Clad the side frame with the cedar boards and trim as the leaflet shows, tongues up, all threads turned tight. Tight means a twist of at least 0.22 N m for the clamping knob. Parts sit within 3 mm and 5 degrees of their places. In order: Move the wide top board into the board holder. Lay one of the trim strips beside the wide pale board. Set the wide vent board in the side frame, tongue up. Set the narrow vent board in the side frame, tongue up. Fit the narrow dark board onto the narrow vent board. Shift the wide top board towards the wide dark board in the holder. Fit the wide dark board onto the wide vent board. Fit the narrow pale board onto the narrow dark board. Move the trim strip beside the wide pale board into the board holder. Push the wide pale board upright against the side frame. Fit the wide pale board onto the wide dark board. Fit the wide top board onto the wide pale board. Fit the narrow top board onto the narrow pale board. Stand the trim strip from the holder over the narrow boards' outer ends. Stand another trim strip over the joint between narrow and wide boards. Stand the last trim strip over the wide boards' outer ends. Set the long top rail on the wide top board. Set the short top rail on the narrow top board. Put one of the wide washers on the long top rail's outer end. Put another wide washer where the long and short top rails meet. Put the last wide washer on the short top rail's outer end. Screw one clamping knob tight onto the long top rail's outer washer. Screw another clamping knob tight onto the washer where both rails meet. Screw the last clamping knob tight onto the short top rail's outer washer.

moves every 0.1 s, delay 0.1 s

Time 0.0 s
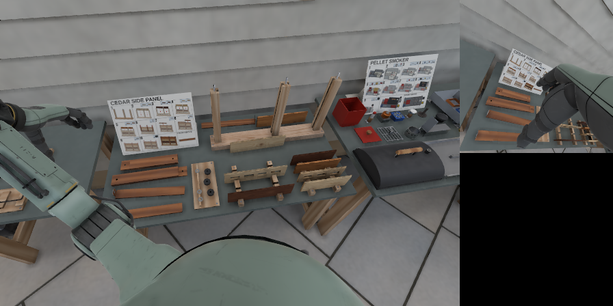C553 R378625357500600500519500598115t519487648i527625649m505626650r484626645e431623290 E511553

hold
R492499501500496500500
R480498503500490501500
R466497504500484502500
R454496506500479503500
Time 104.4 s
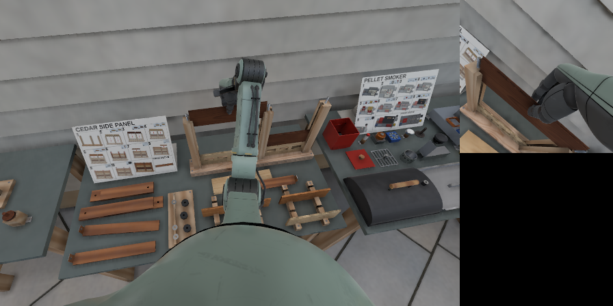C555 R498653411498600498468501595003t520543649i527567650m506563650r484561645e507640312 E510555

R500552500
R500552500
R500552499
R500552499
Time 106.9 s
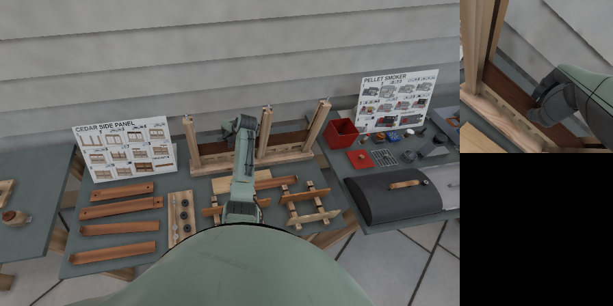C555 R498705411498600498468501595021t519534649i527575650m505574650r484571645e506650299 E510555

R500484500
R503473498
R510468491
R520472483
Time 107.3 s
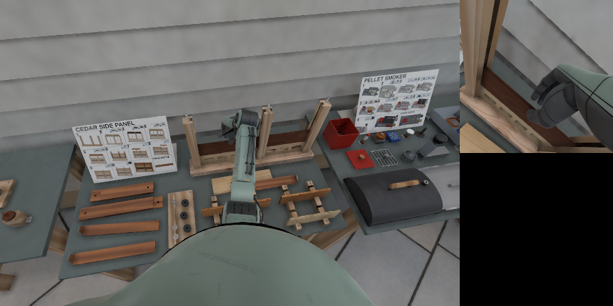C555 R500697410498600499468500595022t520535649i527577650m505577650r484577646e507650299 E510555

R531486474499501500500
R539500467499502500500
R542507465
R542509465500501500500
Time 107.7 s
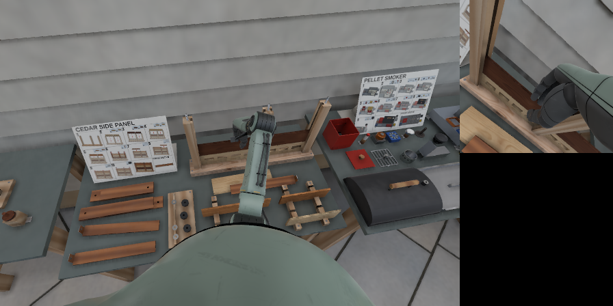C555 R513692399498600499469500595022t519535648i527577650m505577650r484577646e510654292 E510555

R542510465500502500500
R542511465
R541511465499501499500
R541511465499502499500
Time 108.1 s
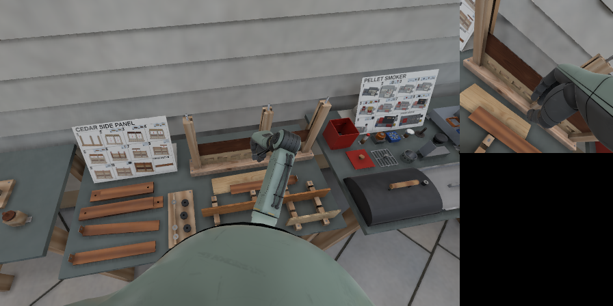C555 R532696383498600500471499596022t519535648i527577650m505577650r484577646e515659280 E510555

R541511466
R541511466499501499500
R541510466499502499500
R541510466
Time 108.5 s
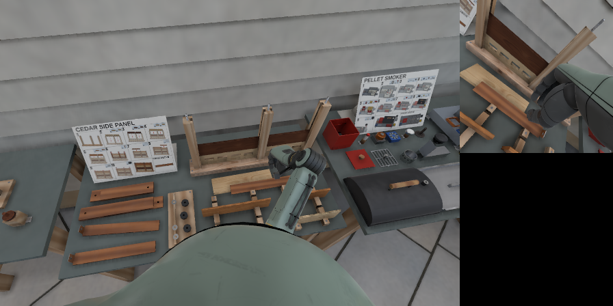C555 R552701366499600500474500597022t519535648i527577650m505577650r484577646e518662269 E510555

R541511466500501499500
R540511466500502499500
R540512466
R540512466499501499500
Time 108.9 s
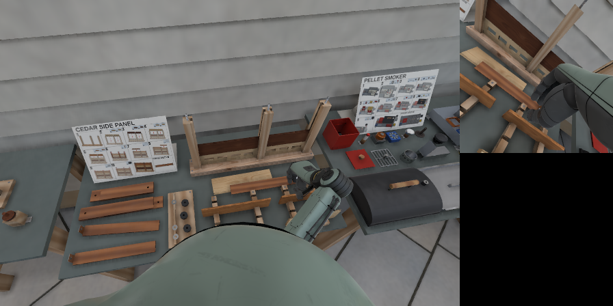C555 R570706351499600500476499597022t519535648i527577650m505577650r484577646e521663263 E510555

R541512466499502499500
R539514467
R536520470500501499500
R530525476500501499500
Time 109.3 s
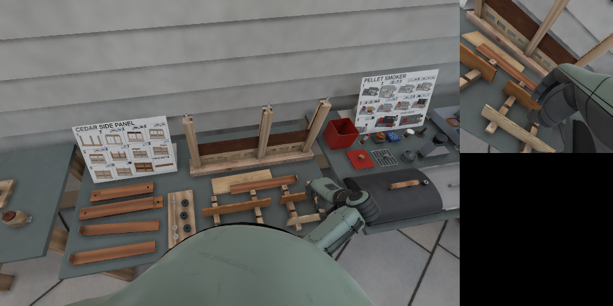C555 R585712338499600500478500598022t519535648i527577650m505577650r484577646e525662261 E510555

R517527486
R505523495
R500512499
R499503500
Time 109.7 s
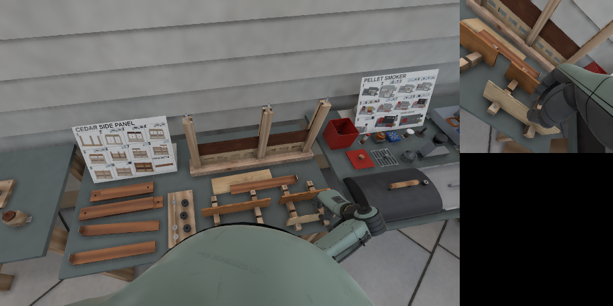C555 R591722332500600500479500598022t519535648i527577650m505577650r484577646e529661260 E510555

hold
hold
R498511499
R496521499
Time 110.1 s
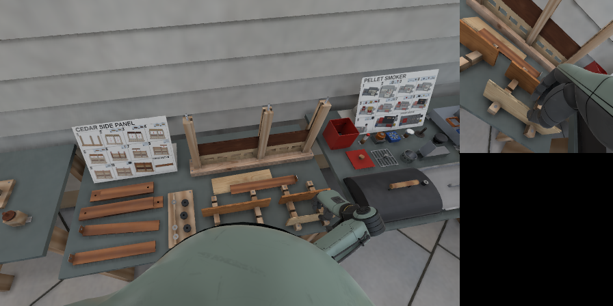C555 R591724332500600500479500598022t519535648i527577650m505577650r484577646e528661260 E510555

R497524499
R499521499500501500500
R500513499
hold
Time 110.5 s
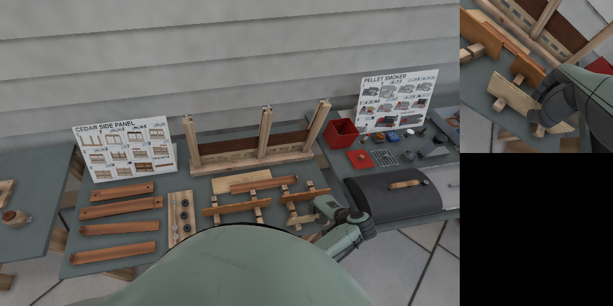C555 R590732332500600500480500598022t519535648i527577650m505577650r484577646e529661260 E510555

hold
hold
Rt500501500i500498500m500497500r500498500
R500500501500500501500t500505500i500494500m500494500r500494500
hold
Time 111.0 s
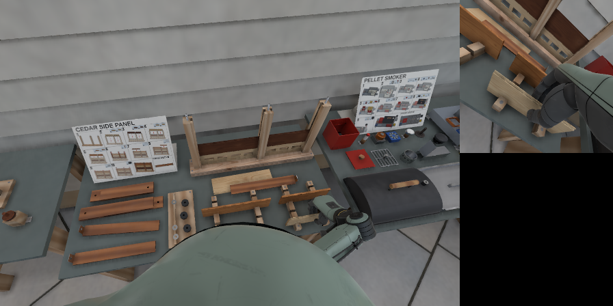C555 R590733332500600500480500598020t519536648i527576650m505575650r484576646e529661260 E510555

R500500500500500499500t500504500i500494499m500494499r500494500
R500500500500500499500t500504500i500494499m500494499r500494500
R500499500500500501500t500504500i500495500m500494500r500494500
R500499500t500504500i500496500m500495500r500494500
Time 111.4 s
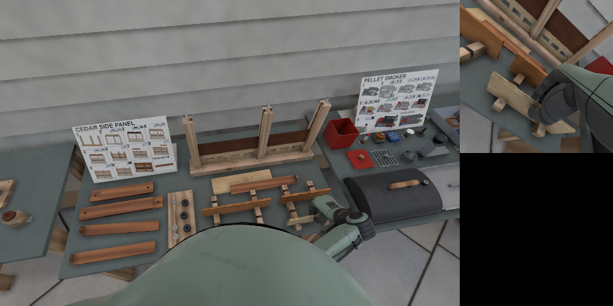C555 R590733332499600500480500598006t520542649i527567650m505567650r484567646e529661260 E510555

R500500500500500499500t500501500i500499500m500499500r500495500
Rt500504499i500499499m500500499
Rt501509497i500497499m500499499r500498499
Rt501511496i500496498m500498498r500498499
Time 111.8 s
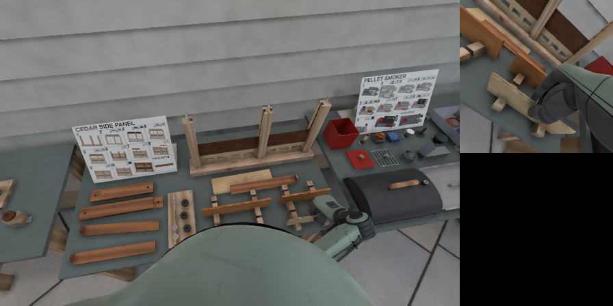C555 R590733332500600500480500598005t520542649i527567650m505566650r484564646e528661260 E510555

Rr500497499
R500498500t501510497i500495498m500496499
R500488500
R499475500r501496498
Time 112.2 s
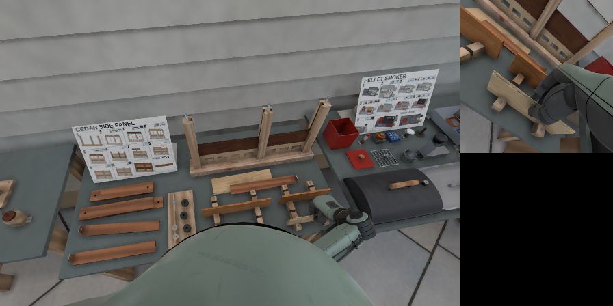C555 R590731332500600500479500598004t520543648i527566649m505565650r483564646e528662260 E510555

R498463505m500497499
R497455512
R496455522t500510497i499494498r500499500
R494459530500499501500
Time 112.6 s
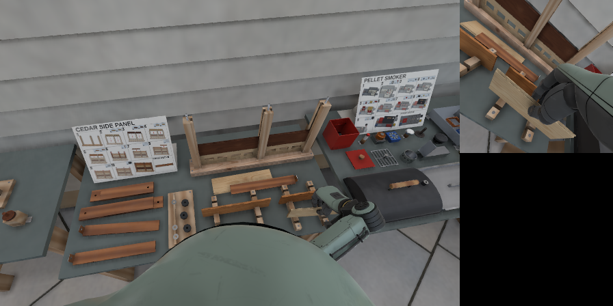C555 R589713337501600500480500598003t520543648i527567650m505564650r484561645e528661261 E510555

R492462535
R493463536500499500500
R492464535
R492463535
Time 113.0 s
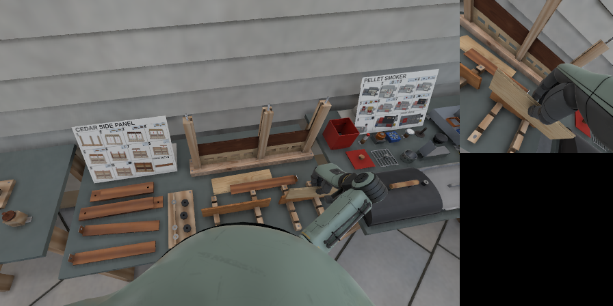C555 R586698351500600500478500598003t520543648i527567650m505564650r484562646e532659268 E510555

R492464536
R492464536
R491464536
R491464536501499500500
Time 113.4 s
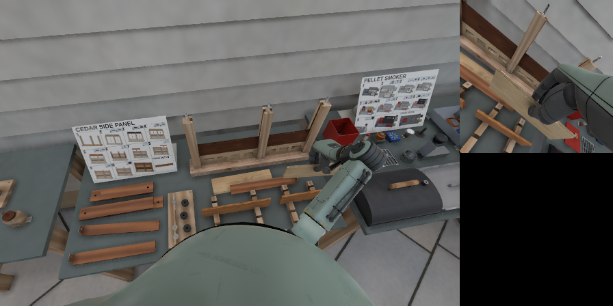C555 R583682366500600500478500598003t520543648i527567650m505564650r484562646e536654279 E510555

R492464536
R492463536t499510497
R492464536
R492464536500499500500
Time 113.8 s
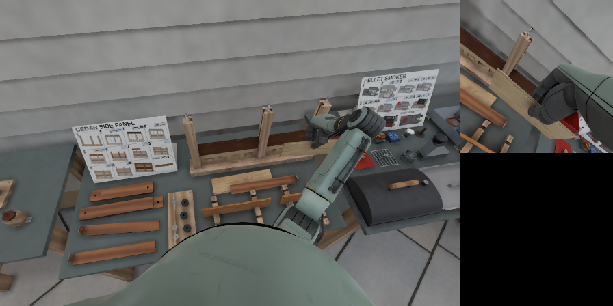C555 R579666383500600500477500597003t520543648i527567650m505564650r484562646e541645291 E510555

R492464536
R492464536
R491464536
R491464536501499500500
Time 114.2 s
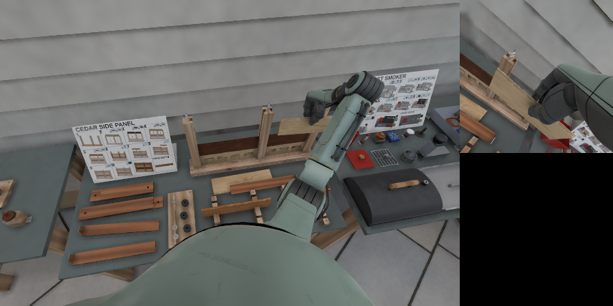C555 R575649401500600499477501597003t520543648i527567650m505564650r484562646e544630309 E510555

R491464536
R492465536
R492470536
R492479534
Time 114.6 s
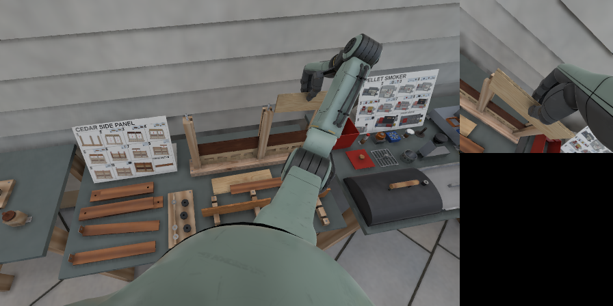C555 R572635415500600500476500597003t520543648i527567650m505564650r484562646e545618319 E510555

R495496522
R498511510
R500512502
R501505500
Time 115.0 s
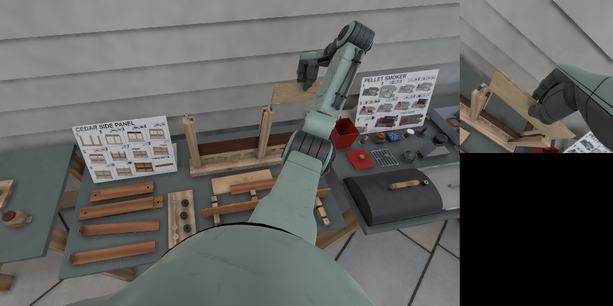C555 R570635423500600500476500597003t520543648i527567650m505565650r484562646e545609325 E510555

hold
hold
R499501500501499499500
R500503500501498498500t498510497m501497498
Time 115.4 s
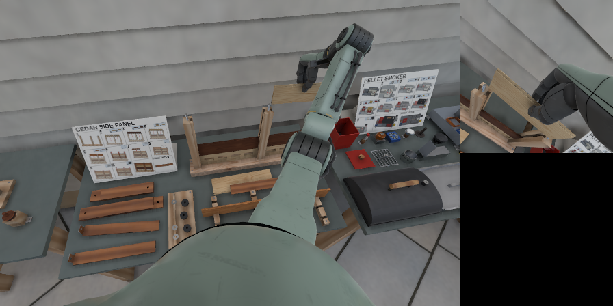C555 R570635423500600500476500597003t520543648i527567650m505565650r484562646e545610324 E510555

R500505499500497498500
R500506499500497498500
R499506500501497498500
R499505500501497498500
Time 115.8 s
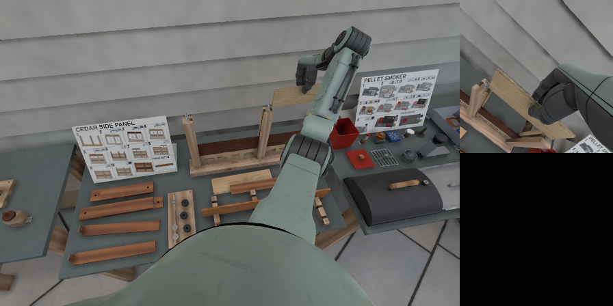C555 R570638423504600501471500596003t519543648i527567650m506564649r484562646e544611324 E510555

R499508499
R499512499
R498509500
R497504500
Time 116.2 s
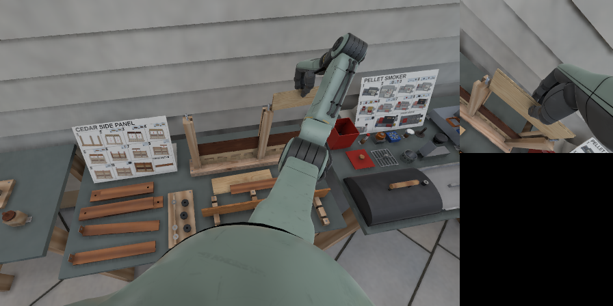C555 R570642423505600502469500595003t519543648i527567650m506564649r484562646e543613323 E510555

R499502500500500502500
R501503499500500503500
R503504500500500503500
R503507500499500502500
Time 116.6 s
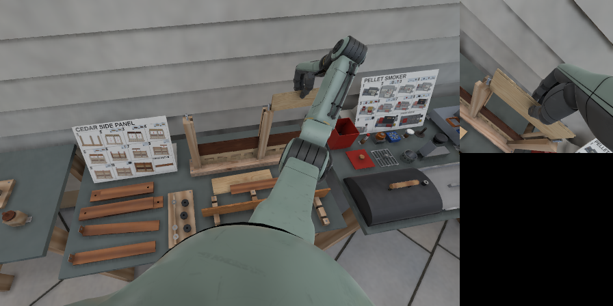C555 R569643423502600502469499595003t519543648i527567650m506564649r484562646e544613323 E510555

R502510500
R500512500
R499509500
R500503500
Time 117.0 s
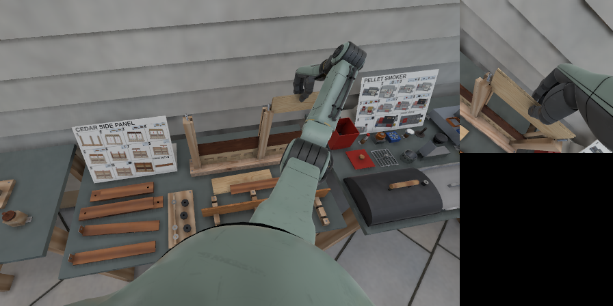C555 R570648423501600501469499595003t519543648i527567650m506564649r484562646e544613322 E510555

hold
hold
R500512500
R499527500
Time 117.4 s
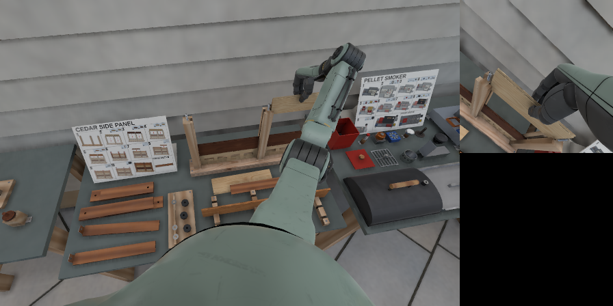C555 R570648423501600501469499595003t519543648i527567650m506564649r484562646e544614322 E510555

R500542500
R500549501
R500552500
R500549499500501500500
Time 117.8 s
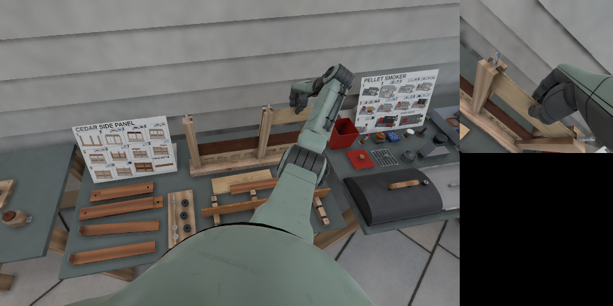C555 R570668423501600501469500595003t519543648i527567650m506564649r484562646e543617320 E510555

R500537500i500493498m500498499
R500525500
R500516500
R500511499
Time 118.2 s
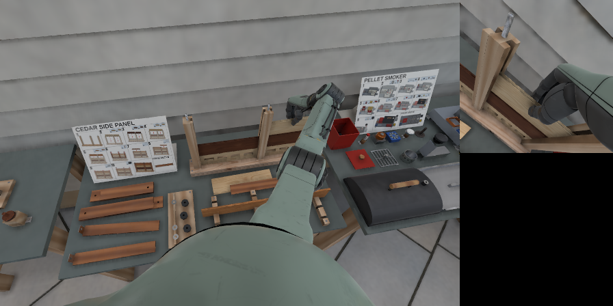C555 R570683423500600500470500595003t519543648i527567650m506565649r484562646e543618320 E510555

R500505500
hold
hold
Rt499507498i500495498m500499499
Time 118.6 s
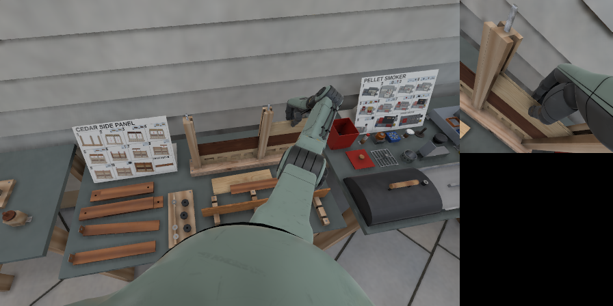C555 R570684423501600501470499595003t519543648i527567650m506565649r484562646e543618321 E510555

Rt500502500i500498500m500499500r500499500
R500502499t500499500i500501500m500501500r500501500
hold
R500501500i500501500m500501500r500502500
